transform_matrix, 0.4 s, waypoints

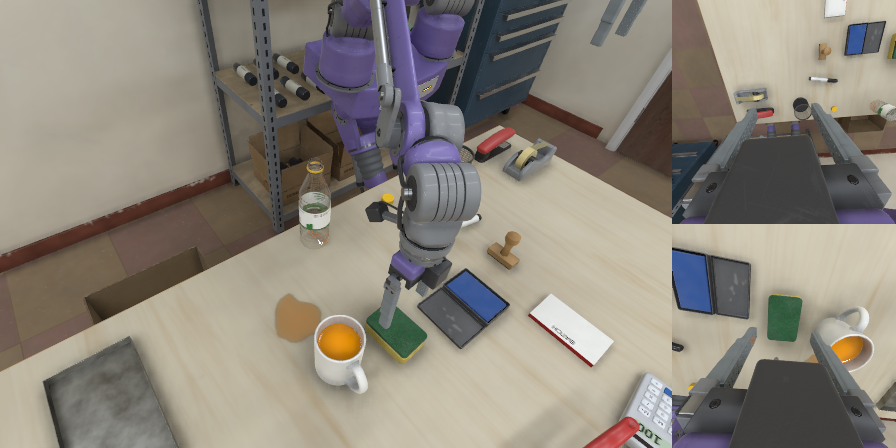R 535 -540 109, 0 0 -100, 8 -100 0, 80. L 465 -47 415, 0 0 -100, 0 -100 0, 80. Camera 715 -850 632, -53 45 -72, 61 79 5
right matrix: 0.997 0.077 -0.001 0.535 0.077 -0.997 0.003 -0.540 0.000 -0.003 -1.000 0.109; gripper: 0.080
left matrix: 1.000 -0.001 0.000 0.465 -0.001 -1.000 0.000 -0.047 0.000 0.000 -1.000 0.415; gripper: 0.080

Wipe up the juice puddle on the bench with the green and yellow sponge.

right matrix: 0.997 0.077 0.001 0.535 0.077 -0.997 0.004 -0.540 0.002 -0.004 -1.000 0.101
